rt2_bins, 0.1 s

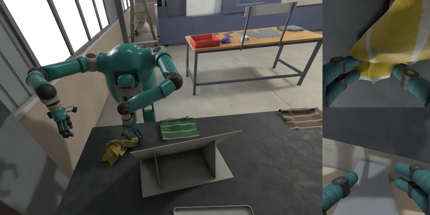R 511 -259 165, 3 1 -100, 95 30 3, 50, tips 0 -34 145, 12 33 146, -12 33 146. L 474 47 17, 0 2 -100, -36 -93 -2, 44, tips 0 31 145, 12 -30 146, -12 -30 147. Base. Camera 1106 248 720, -79 -3 -61, 3 100 -9

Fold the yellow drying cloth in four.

0 128 128 128 128 128 128 154 128 128 128 128 128 128 128 128 128 128 128 128 128 128 128 166 128 128 128 128 128 128 128 128 128 128 128 128
